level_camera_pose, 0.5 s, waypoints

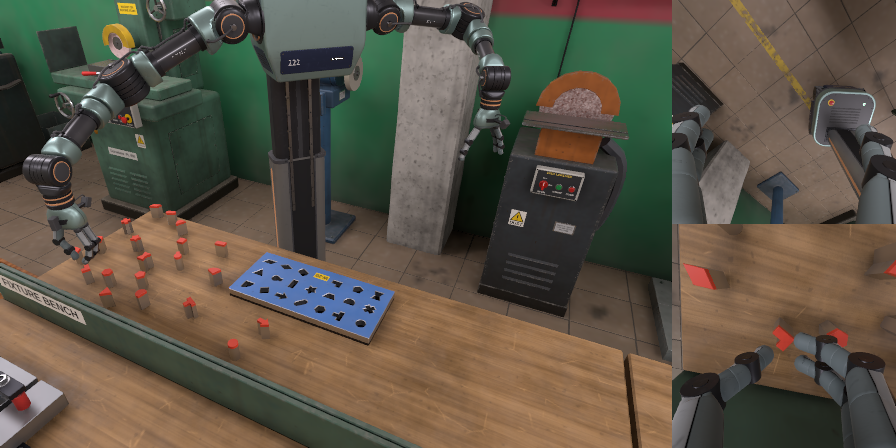R -641 643 875, 0 100 0, 99 0 -16, 18, tips 0 -18 145, 12 17 147, -12 17 147. L 470 538 1297, 0 100 0, -91 0 -41, 126, tips 0 75 145, 12 -74 147, -12 -74 147. Base. Camera 730, 0 53 85, 100 0 0
R340661469500600500599500484018t500500500i500500500m500500500 L618635574500600500409500459126t500500500i500500500m500500500 B500500500

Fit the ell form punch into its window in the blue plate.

R339663468501600500599499484017i500500499m500500499
